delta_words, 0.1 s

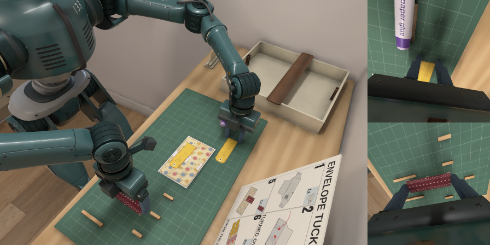R -130 585 293, 4 100 -1, 83 -4 -55, 96. L 163 645 529, 1 100 0, 85 0 -53, 33. Base. Camera 665, 0 74 67, 100 0 0

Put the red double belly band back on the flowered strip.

R right 0 close 5 L open 9
